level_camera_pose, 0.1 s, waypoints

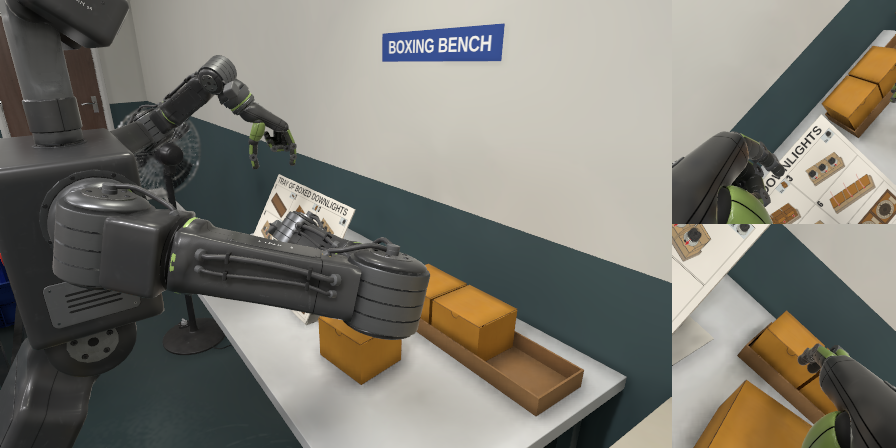R 12 468 812, 10 99 9, 75 -14 64, 96, tips 15 -36 106, 21 130 107, 4 130 108, -13 131 104, -30 123 85. L -151 233 1030, 0 100 0, -96 0 -28, 47, tips 15 -4 125, 15 -89 126, 6 -43 74, -10 -41 66, -22 -39 59. Base. Camera 613, -1 36 93, 100 3 0
R503617453510599509575486564096t500500500i500500500m500500500r500500500l500500500 L462558508500600500404500472047t500500500i500500500m500500500r500500500l500500500 B500500500

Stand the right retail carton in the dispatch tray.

R504627453510599509575487565096i500501500l500501498 Lm500501499
